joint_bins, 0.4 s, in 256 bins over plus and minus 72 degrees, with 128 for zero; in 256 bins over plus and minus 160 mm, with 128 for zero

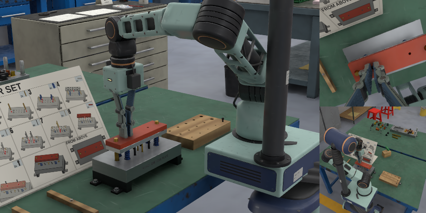R joints -106 57 -98 123 57 78 -10, 318 226 963, 0 0 -100, -10 -99 0, 6. Torso joints 320. Base. Camera -624 1220 1484, 60 -73 -32, -77 -63 -1

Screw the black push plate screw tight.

128 128 128 128 128 128 129 40 128 128 128 128
